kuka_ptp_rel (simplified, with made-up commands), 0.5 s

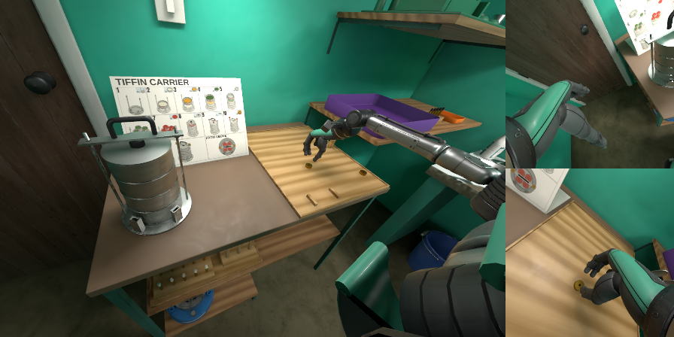R joints 119 98 -110 87 89 -51 0, 481 -603 68, -1 2 -100, 98 -18 -1, 27, tips 15 26 124, 24 68 125, 6 68 125, -10 40 66, -21 39 60. L joints 81 62 -31 125 73 -107 47, 458 243 282, 0 0 -100, -100 0 0, 96, tips 15 12 123, 21 -106 124, 4 -106 125, -13 -107 122, -28 -104 102. Torso joints 182. Base. Head -35 29. Camera 163 -53 438, 60 -50 -63, -56 -82 12

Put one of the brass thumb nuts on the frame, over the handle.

R: PTP_REL {A1 -1.20, A2 -0.40, A3 -1.27, A4 -1.79, A5 1.84, A6 2.54, A7 -2.65}
R: GRIP(27.1)
L: PTP_REL {A1 0.06, A2 -0.07, A3 -0.04, A4 0.01, A5 -0.03, A6 -0.07, A7 0.05}
